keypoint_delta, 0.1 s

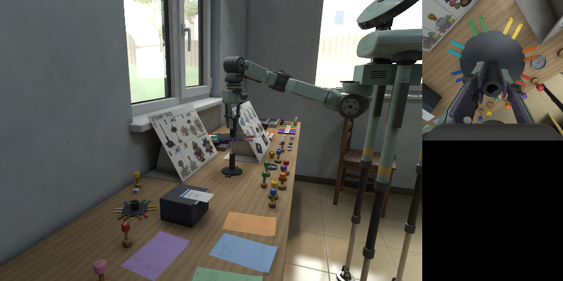R 95 215 1106, 0 100 0, 87 0 49, 25. Base. Camera 436, 0 25 97, 100 0 0

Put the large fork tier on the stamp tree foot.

R500527500521500512479500488 B500500500
